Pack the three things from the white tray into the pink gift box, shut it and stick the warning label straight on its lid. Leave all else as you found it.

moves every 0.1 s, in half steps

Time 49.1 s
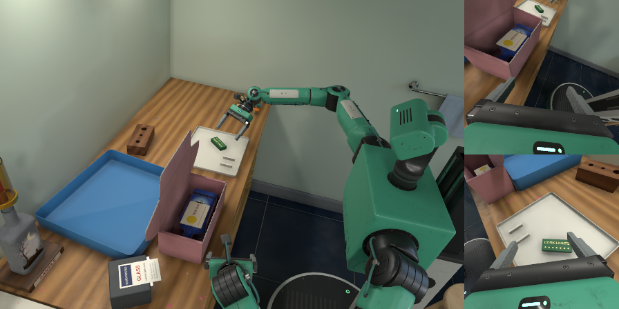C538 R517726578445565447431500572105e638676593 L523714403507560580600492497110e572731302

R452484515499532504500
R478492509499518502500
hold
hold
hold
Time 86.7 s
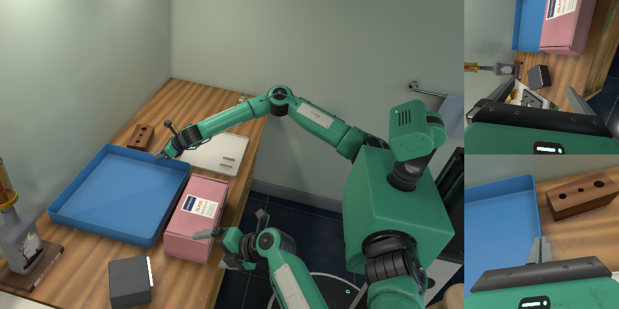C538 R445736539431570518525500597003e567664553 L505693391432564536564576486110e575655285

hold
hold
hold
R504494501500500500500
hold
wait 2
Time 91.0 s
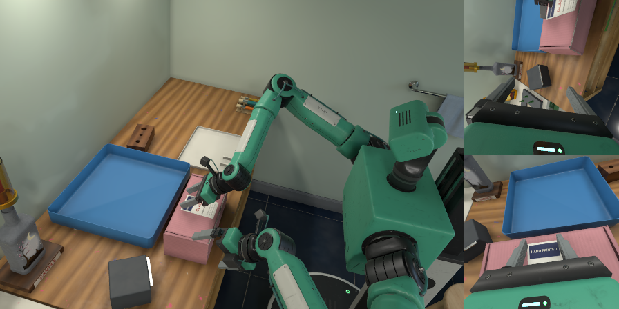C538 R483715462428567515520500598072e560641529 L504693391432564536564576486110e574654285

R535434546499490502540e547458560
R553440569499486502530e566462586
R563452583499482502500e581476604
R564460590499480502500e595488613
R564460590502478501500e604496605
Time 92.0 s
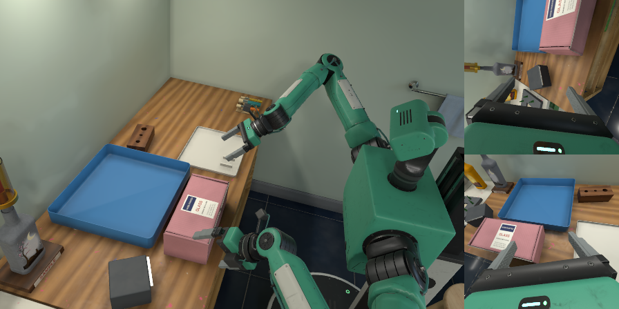C538 R515691505424565490486500599110e613637579 L505693391432564536564576486110e575654285

R528482537500492500500e558520528
R513490517500496500500e526510511
R504496506e508502503
hold
hold
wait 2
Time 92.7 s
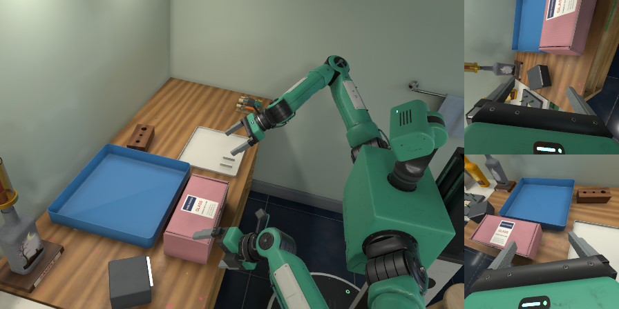C538 R518689508425565487483500599110e621640583 L505693391432564536564576486110e574654285

R502500501
hold
hold
hold
hold
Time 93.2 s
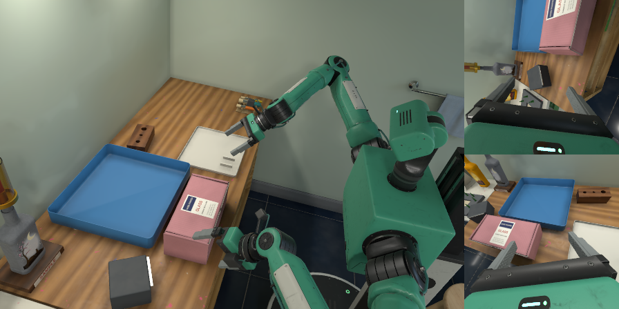C538 R518689508425565487483500599110e621640583 L505693391432564536564576486110e574654285

hold
hold
hold
hold
hold
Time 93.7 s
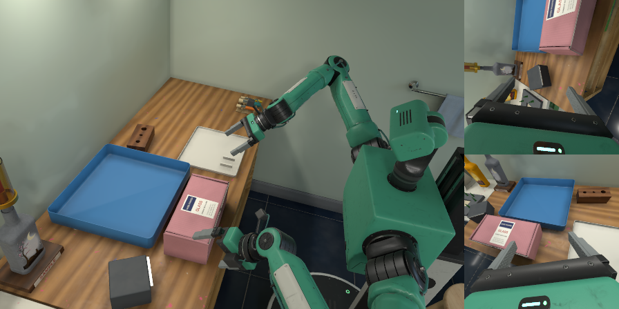C538 R518689508425565487483500599110e621640583 L505693391432564536564576486110e574654285

done
